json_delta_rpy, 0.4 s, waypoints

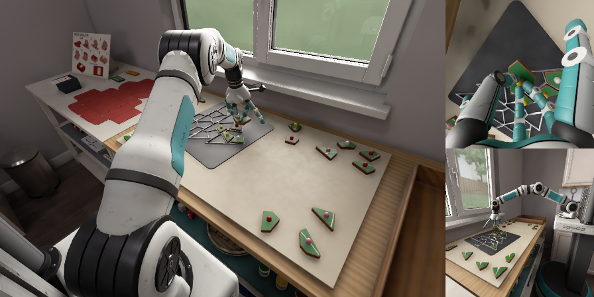R 724 307 87, 14 -5 -99, -94 32 -14, 10, tips 0 -13 146, 102 -33 138, 7 11 147, -8 10 146, -102 -33 138. Base. Camera 44 -211 613, 56 53 -63, 64 -76 -7

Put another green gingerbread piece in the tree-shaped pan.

{"arm": {"position": {"x": -56.8, "y": 130.5, "z": -4.2}, "rotation": {"roll": 0.4, "pitch": 0.1, "yaw": -2.4}, "grip": 0.00, "thumb": {"thumb_x": 0.0, "thumb_y": 3.6, "thumb_z": -2.4}, "index": {"index_x": -0.3, "index_y": 0.1, "index_z": 0.2}, "middle": {"middle_x": -1.4, "middle_y": -2.6, "middle_z": -1.2}, "ring": {"ring_x": 1.5, "ring_y": -2.2, "ring_z": -1.2}, "little": {"little_x": 0.1, "little_y": 0.1, "little_z": 0.1}}, "base": {"forward": -0.1, "left": 0.2, "turn_left": 0.0}}
